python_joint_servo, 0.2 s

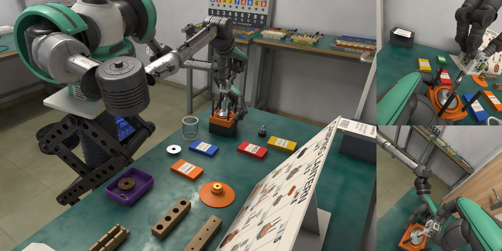R joints 91 28 -77 103 87 -62 1, 444 82 195, -2 3 -100, 27 96 3, 20, tips 15 30 124, 23 65 125, 7 65 125, -10 43 56, -22 42 51. L joints 7 43 -14 114 84 -46 19, 444 98 60, -17 -82 -55, -98 20 0, 70, tips 15 -5 125, 24 -91 126, 6 -91 125, -10 -43 56, -22 -42 51. Torso joints 237. Base. Camera 616 -802 561, -28 81 -52, 95 32 -1
right.servo_j([1.585, 0.485, -1.349, 1.805, 1.521, -1.085, 0.013])
right.gripper.move(0.020)
right.move_thumb(0.015, 0.030, 0.124)
right.move_index(0.023, 0.065, 0.125)
right.move_middle(0.007, 0.065, 0.125)
right.move_ring(-0.010, 0.043, 0.056)
right.move_little(-0.022, 0.042, 0.051)
left.servo_j([0.118, 0.749, -0.251, 1.985, 1.473, -0.808, 0.338])
left.gripper.move(0.070)
left.move_thumb(0.015, -0.005, 0.125)
left.move_index(0.024, -0.091, 0.126)
left.move_middle(0.006, -0.091, 0.125)
left.move_ring(-0.010, -0.043, 0.056)
left.move_little(-0.022, -0.042, 0.051)
torso.move(0.237)
base.move(0.000, 0.000, 0.000)

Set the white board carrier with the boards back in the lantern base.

right.servo_j([1.544, 0.491, -1.373, 1.811, 1.479, -1.050, 0.006])
right.gripper.move(0.005)
right.move_thumb(0.017, 0.039, 0.121)
right.move_index(0.023, 0.059, 0.123)
right.move_middle(0.006, 0.061, 0.123)
left.servo_j([0.117, 0.748, -0.251, 1.986, 1.472, -0.806, 0.337])
left.gripper.move(0.056)
left.move_thumb(0.016, -0.029, 0.123)
left.move_index(0.022, -0.078, 0.127)
left.move_middle(0.006, -0.078, 0.123)
left.move_little(-0.021, -0.041, 0.052)
